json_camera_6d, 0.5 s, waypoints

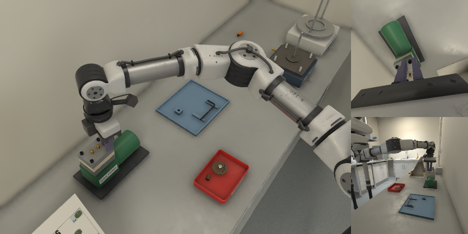R -185 72 888, -1 66 75, 61 60 -52, 14. Base. Camera 866, 3 -66 -75
{"arm": {"position": [-0.185, 0.072, 0.888], "rotation": [0.793, -0.451, 0.409, 0.608, 0.600, -0.520], "gripper": 0.014}, "base": [0.000, 0.000, 0.000]}

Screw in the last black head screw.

{"arm": {"position": [-0.185, 0.072, 0.888], "rotation": [-0.246, -0.730, 0.638, 0.969, -0.179, 0.169], "gripper": 0.014}, "base": [0.000, 0.000, 0.001]}
